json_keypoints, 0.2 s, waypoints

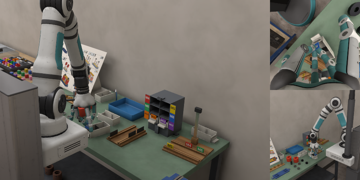R 366 150 76, 1 -14 -99, 99 -16 3, 1, tips 0 -7 147, 94 -30 143, 6 7 149, -7 8 148, -94 -30 143. Base. Camera -561 -976 852, 69 62 -38, 68 -73 4
{"arm": {"points": [364.7, 167.4, 194.6, 355.0, 152.1, 75.5, 376.1, 148.6, 76.2], "thumb": [0.0, -7.0, 146.5], "index": [93.6, -30.2, 142.9], "middle": [5.9, 6.9, 149.0], "ring": [-6.6, 7.6, 147.5], "little": [-93.5, -30.1, 143.0]}, "base": [0.0, 0.0, 0.000]}

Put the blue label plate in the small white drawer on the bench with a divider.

{"arm": {"points": [362.3, 168.4, 190.7, 356.0, 152.1, 71.6, 375.7, 148.8, 72.7], "thumb": [0.0, 3.5, 140.0], "index": [94.1, -31.2, 142.9], "middle": [-3.6, -6.1, 139.5], "ring": [1.4, -1.9, 140.0], "little": [-94.0, -31.1, 142.5]}}
